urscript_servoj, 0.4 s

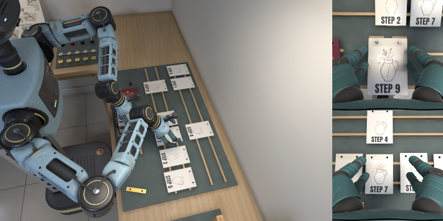R joints 81 51 -89 113 -131 71 -21, 556 -175 890, 58 0 -82, 0 -100 0, 78, tips 19 -47 131, 19 47 131, -19 48 131, -19 -47 131. L joints 102 7 -107 110 -107 77 16, 406 -46 882, 39 0 -92, -1 -100 0, 74, tips 19 45 131, 19 -45 131, -19 -47 131, -19 48 131. Torso joints 640. Base. Camera 384 -607 1711, 17 55 -82, 97 -23 5
servoj([1.4061, 0.8882, -1.5606, 1.9776, -2.2847, 1.2438, -0.3630]) # right
rq_move(76) # right
set_thumb([0.019, -0.047, 0.131]) # right
set_index([0.019, 0.047, 0.131]) # right
set_middle([-0.019, 0.048, 0.131]) # right
set_ring([-0.019, -0.047, 0.131]) # right
servoj([1.7873, 0.1290, -1.8664, 1.9277, -1.8643, 1.3443, 0.2833]) # left
rq_move(87) # left
set_thumb([0.019, 0.045, 0.131]) # left
set_index([0.019, -0.045, 0.131]) # left
set_middle([-0.019, -0.047, 0.131]) # left
set_ring([-0.019, 0.048, 0.131]) # left
set_torso([0.640])
set_base([0.000, 0.000, 0.0000])

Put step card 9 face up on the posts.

set_index([0.019, 0.048, 0.131]) # right
set_middle([-0.019, 0.047, 0.131]) # right
servoj([1.7211, 0.1028, -1.9375, 1.9007, -1.9514, 1.2973, 0.3207]) # left
set_middle([-0.019, -0.024, 0.130]) # left
set_ring([-0.019, 0.025, 0.130]) # left
